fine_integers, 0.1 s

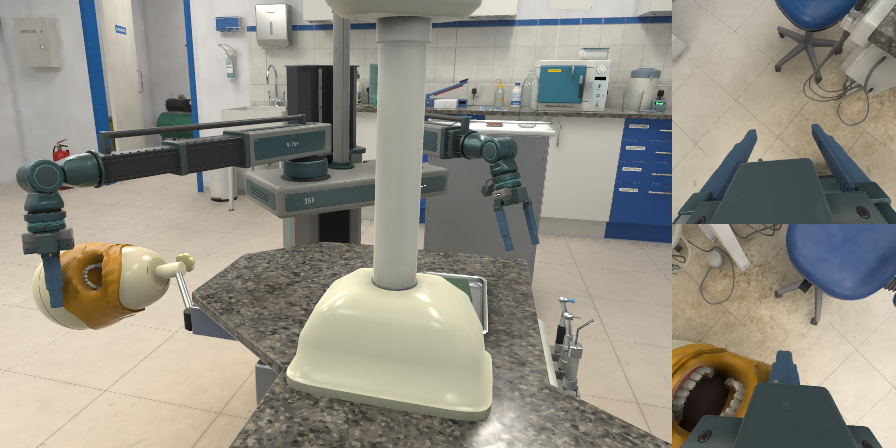R 350 -846 737, 17 -2 -98, -12 -99 0, 0. L 570 170 756, 42 1 -91, 0 -100 -1, 80. Camera 1397 -810 1160, -84 46 -28, 48 88 0
35038,-84559,73682,31118,-1829,2749,0,56973,16990,75591,-30623,1,-6709,8000

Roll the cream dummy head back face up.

34527,-84510,74457,30772,-1813,4910,0,56995,17048,75585,-30623,4,-6710,8000
